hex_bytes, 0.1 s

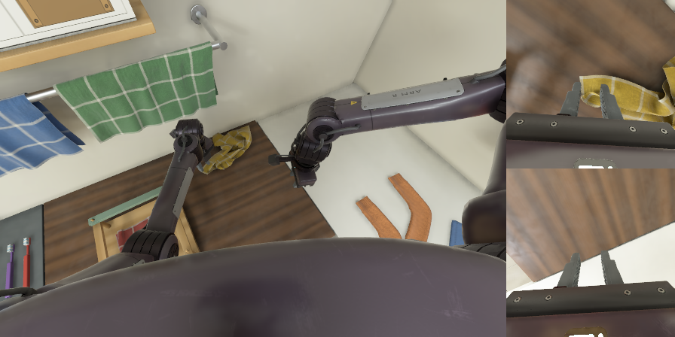R 137 602 303, -2 100 8, -15 -8 99, 31. L -195 699 413, -1 100 -1, 55 1 84, 28. Base. Head -8 60. Camera 1513, 0 87 49, 100 0 0

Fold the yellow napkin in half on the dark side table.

800800800800800800B898068028268037FE7A3BEC800800800800800
